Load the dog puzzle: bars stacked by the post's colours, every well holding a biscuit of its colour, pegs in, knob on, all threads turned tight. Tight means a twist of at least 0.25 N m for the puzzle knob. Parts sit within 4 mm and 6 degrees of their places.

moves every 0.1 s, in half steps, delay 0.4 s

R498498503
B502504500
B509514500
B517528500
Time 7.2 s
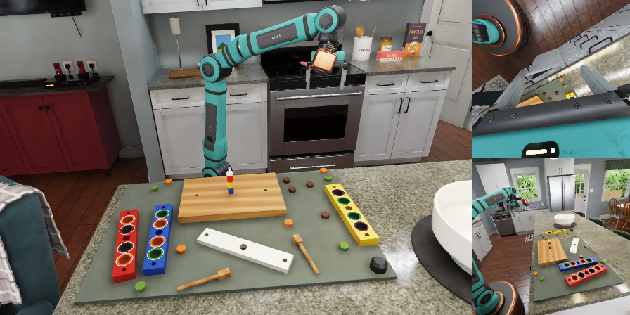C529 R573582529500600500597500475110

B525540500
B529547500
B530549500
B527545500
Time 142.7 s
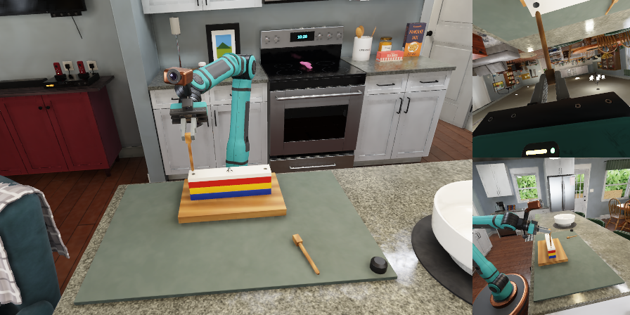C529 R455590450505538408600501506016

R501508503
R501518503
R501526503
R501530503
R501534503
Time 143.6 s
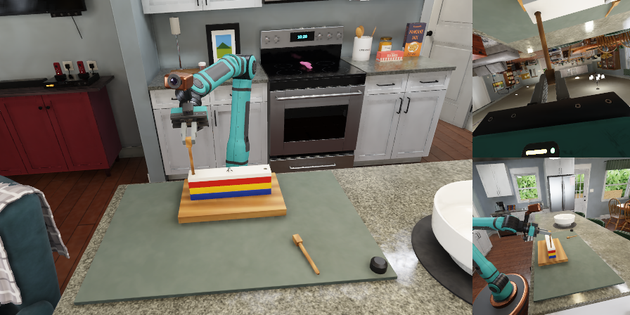C529 R455595450505538408600500506016

R499548502
R501550503
R501550503
R501548503
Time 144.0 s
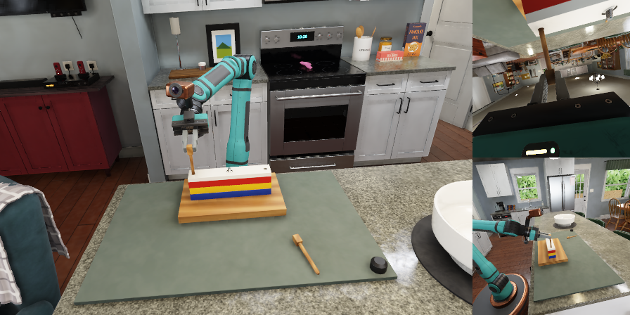C529 R455602450505538408600500506016

R501548503
R501544503
R501538503
R501526503
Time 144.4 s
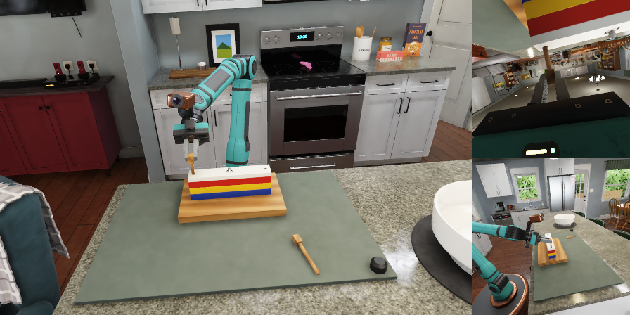C529 R455609450505538408600500506016

hold
hold
hold
hold
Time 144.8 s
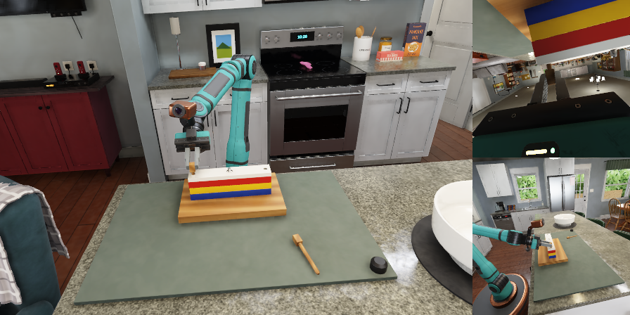C529 R455616450505538408600500506016

R502500501500500500519
hold
hold
hold
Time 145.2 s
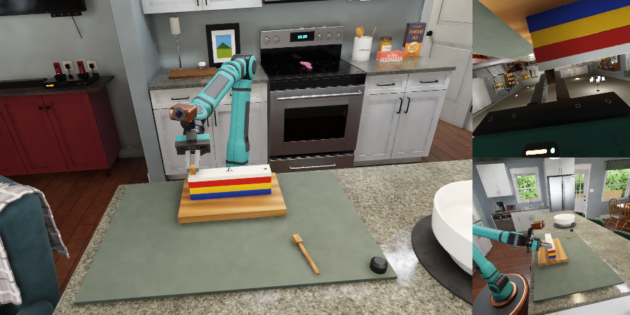C529 R455617450505537407600500506016

R499482502
R499458502
R509430497504498501500
R527410485512496501500
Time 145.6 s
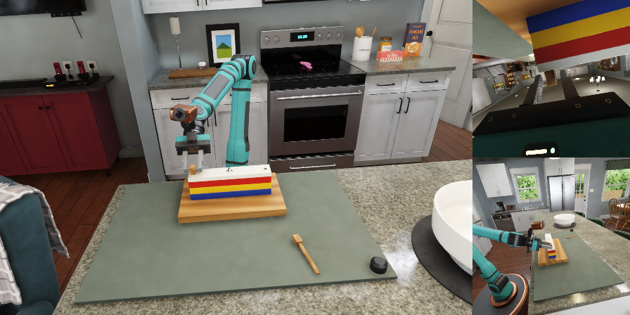C529 R455618450505538407600500506035

R556414466518494503500
R584438446519492504500
R607470430519492504500
R621496421518492503500
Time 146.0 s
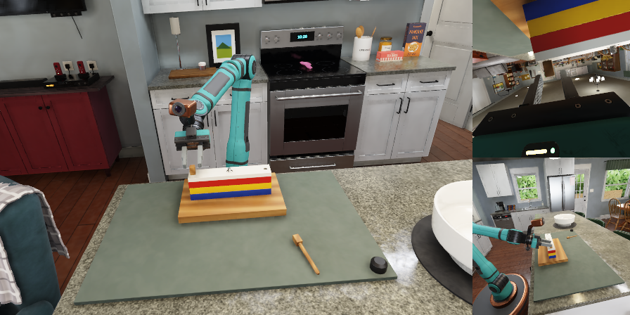C529 R456610449506539408600500507035

R627514415518490503500
R630522415518490503500
R630524415518490503500
R629526416518492503500
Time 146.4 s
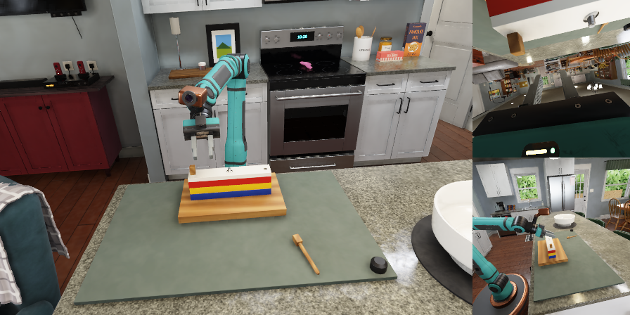C529 R470603440509549413599501511035

R629526416516492501500
R629526416516492501500
R629530416516490501500
R627534418518490503500
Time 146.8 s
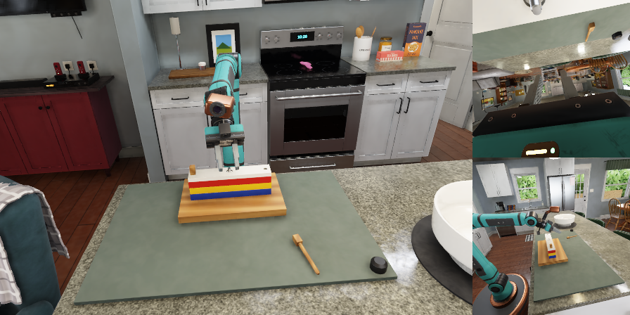C529 R489607427511558419599502515035

R622548422518490503500
R613564428519490504500
R595586440520490502500
R572602455520490502500
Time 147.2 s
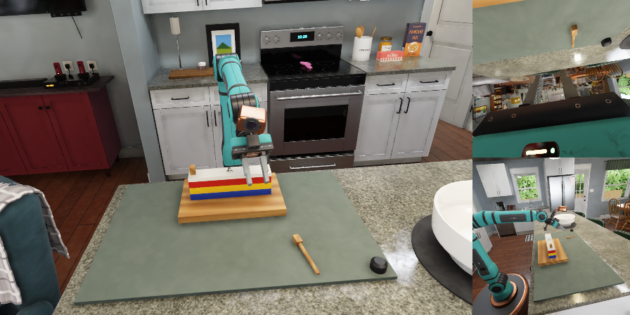C529 R509612414514565425598501520035

R548604473518490503500
R525592488
R511568498507496500500
hold
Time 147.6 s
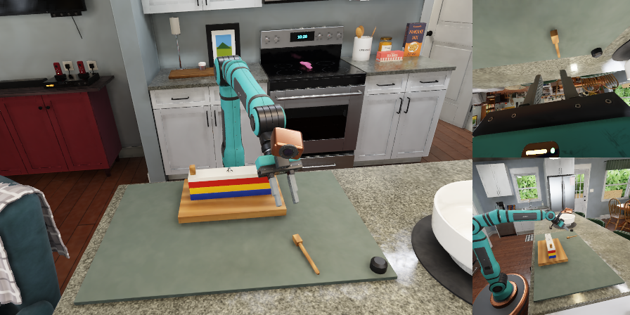C529 R525623403516573433597501525035

hold
hold
R499500502
hold
